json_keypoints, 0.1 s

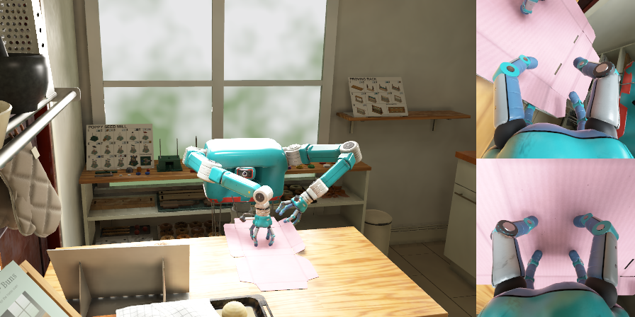R 560 -12 15, 0 0 -100, -68 73 0, 72, tips 0 -43 123, 43 0 123, 0 43 123, -43 0 123. L 423 122 61, -2 -76 -65, -1 -65 76, 86, tips 0 43 123, 43 0 123, 0 -56 123, -43 0 123. Base. Camera 2333 -434 891, -95 17 -27, 17 99 2
{"right": {"points": [560.4, -12.5, 135.1, 591.7, -45.8, 14.9, 529.0, 22.0, 15.3], "thumb": [0.0, -42.7, 123.2], "index": [43.1, 0.0, 122.9], "middle": [0.0, 43.1, 123.0], "ring": [-43.0, 0.0, 123.1]}, "left": {"points": [424.9, 212.7, 139.5, 422.0, 87.3, 101.5, 423.5, 156.0, 21.4], "thumb": [0.0, 43.1, 123.4], "index": [43.0, 0.0, 123.0], "middle": [0.0, -55.8, 122.9], "ring": [-42.9, 0.0, 123.0]}, "base": [0.0, 0.0, 0.000]}

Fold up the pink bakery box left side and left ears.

{"right": {"points": [559.1, -12.9, 124.4, 590.5, -45.9, 4.1, 527.1, 21.8, 4.7], "thumb": [0.0, -43.4, 123.3], "index": [42.6, 0.0, 124.4], "middle": [0.0, 43.4, 123.3], "ring": [-44.2, 0.0, 123.8]}, "left": {"points": [433.0, 187.9, 156.8, 430.7, 68.5, 109.2, 432.8, 131.0, 41.5], "thumb": [0.0, 43.7, 122.6], "index": [43.6, 0.0, 122.7], "middle": [0.0, -39.0, 123.0], "ring": [-43.5, 0.0, 122.7]}, "base": [0.1, 0.0, 0.000]}
